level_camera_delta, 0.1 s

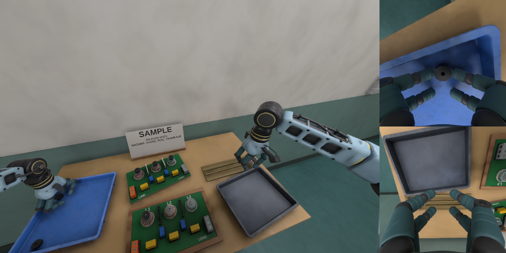R 231 411 324, 0 100 0, -96 0 -28, 24, tips 19 -20 131, 19 20 131, -19 20 131, -19 -21 131. L -553 589 268, 0 100 0, 12 0 99, 24, tips 19 20 109, 19 -20 109, -19 -20 109, -19 20 109. Base. Camera 588, 0 58 81, 100 0 0

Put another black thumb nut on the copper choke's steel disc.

R500500500500500500500t500500500i500500500m500499500r500500500 L500500500500500500501t500500501i500499500m500505500r500496500 B500500500
